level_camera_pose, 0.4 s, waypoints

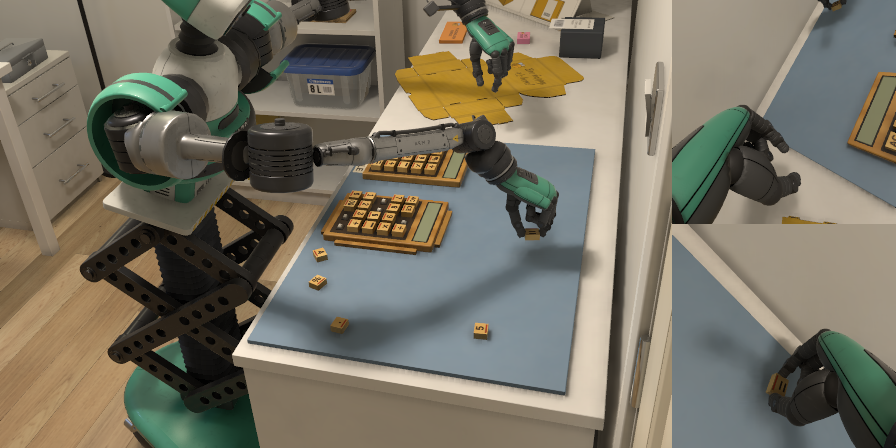R 274 787 1142, 1 100 -1, 99 -1 -11, 9, tips 15 30 124, 15 65 126, 7 43 66, -9 40 58, -21 40 53. L 267 700 1587, -1 100 1, -60 -1 80, 15, tips 15 -26 124, 15 -68 126, 6 -43 74, -10 -41 65, -21 -39 60. Base. Camera 844, -5 55 84, 100 9 0
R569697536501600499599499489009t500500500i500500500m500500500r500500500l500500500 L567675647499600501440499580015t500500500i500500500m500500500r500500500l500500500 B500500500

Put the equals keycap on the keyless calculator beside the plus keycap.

R541693544499600499595501531000t502515495i502485495m500501498 Ll499499499
